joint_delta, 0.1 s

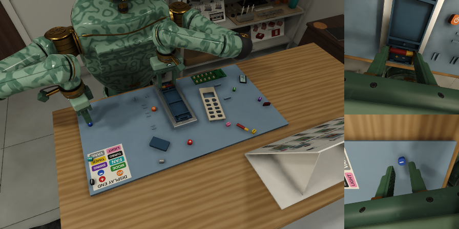R joints 116 62 -74 134 -121 128 -73, 431 -245 864, 0 0 -100, -99 -17 0, 26. L joints 110 25 -69 131 -128 135 54, 392 78 862, 0 0 -100, -6 -100 0, 47. Torso joints 108. Base. Camera 989 -180 1468, -57 27 -78, 42 91 0

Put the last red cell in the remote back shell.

L515497511494514509496500 B500500500
